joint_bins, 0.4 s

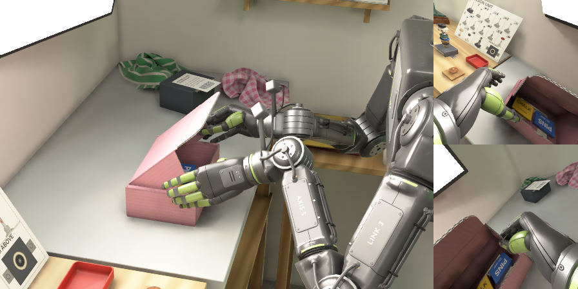R joints 12 20 -43 124 -40 -78 135, 499 -119 112, 85 40 -34, 43 -90 1, 1, tips 17 38 125, 21 54 126, 4 54 125, -13 58 121, -27 50 109. L joints 22 34 -44 135 -9 -85 122, 469 114 122, 61 -55 -57, -67 -74 0, 96, tips 15 7 125, 21 -108 123, 4 -101 126, -12 -98 123, -26 -94 107. Torso joints 380. Base. Camera 205 1264 856, 16 -86 -48, -98 -20 3

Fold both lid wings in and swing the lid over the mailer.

128 128 128 128 128 128 128 1 128 128 128 128 128 128 128 128 128 128 128 128 128 128 128 210 151 139 113 230 115 34 255 128 131 127 128 129 128 128 128 128 128 126 128 127 123 126 128 128 128 128
